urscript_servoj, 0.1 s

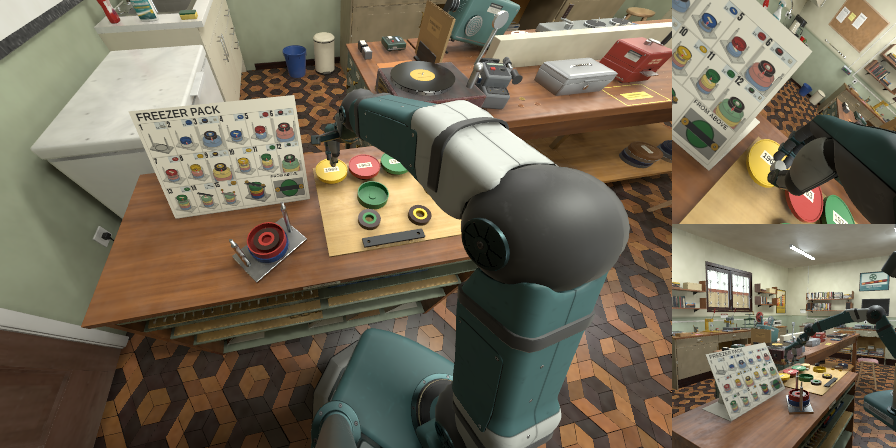R joints -48 23 89 31 7, 461 481 964, -5 6 -100, 73 68 0, 13, tips 15 33 124, 22 61 125, 4 62 125. Torso joints 481. Base. Head 30 56. Camera 2 209 1421, 49 28 -83, 49 -87 0
servoj([-0.8460, 0.3937, 1.5470, 0.5466, 0.1218])
rq_move(220)
set_thumb([0.015, 0.033, 0.124])
set_index([0.022, 0.061, 0.125])
set_middle([0.004, 0.062, 0.125])
set_torso([0.481])
set_base([0.000, 0.000, 0.0000])
set_head([0.5178, 0.9760])

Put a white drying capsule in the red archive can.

servoj([-0.9278, 0.3473, 1.5911, 0.5543, 0.1311])
rq_move(254)
set_thumb([0.016, 0.042, 0.122])
set_index([0.021, 0.055, 0.124])
set_middle([0.004, 0.058, 0.124])
set_base([0.000, 0.000, -0.0003])
